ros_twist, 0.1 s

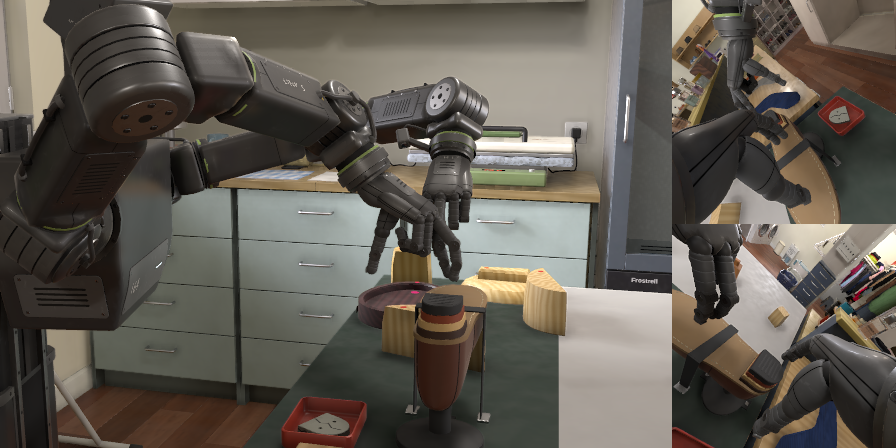R 495 -165 1088, 0 0 -100, 98 -20 0, 81, tips 13 -7 104, 20 84 106, 7 92 106, -8 34 55, -18 33 50. L 534 -16 1088, 0 0 -100, 20 98 0, 65, tips 12 0 104, 20 -78 105, 5 -78 105, -8 -34 56, -18 -32 50. Base. Camera 462 -1117 1329, -6 98 -19, 100 6 0

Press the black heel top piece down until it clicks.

right_twist: {linear: {x: -0.055, y: -0.028, z: 0.057}, angular: {x: 0.00, y: 0.00, z: 0.00}}
right_gripper: {position: 0.080}
right_thumb: {thumb_x: 0.000, thumb_y: 0.000, thumb_z: 0.000}
right_index: {index_x: 0.000, index_y: 0.000, index_z: 0.000}
right_middle: {middle_x: 0.000, middle_y: 0.000, middle_z: 0.000}
right_ring: {ring_x: 0.000, ring_y: 0.000, ring_z: 0.000}
right_little: {little_x: 0.000, little_y: 0.000, little_z: 0.000}
left_twist: {linear: {x: -0.010, y: -0.001, z: 0.005}, angular: {x: 0.00, y: 0.00, z: 0.00}}
left_gripper: {position: 0.066}
left_thumb: {thumb_x: 0.000, thumb_y: 0.000, thumb_z: 0.000}
left_index: {index_x: 0.000, index_y: 0.000, index_z: 0.000}
left_middle: {middle_x: 0.000, middle_y: 0.000, middle_z: 0.000}
left_ring: {ring_x: 0.000, ring_y: 0.000, ring_z: 0.000}
left_little: {little_x: 0.000, little_y: 0.000, little_z: 0.000}
cmd_vel: {linear: {x: 0.000, y: 0.000}, angular: {z: 0.00}}
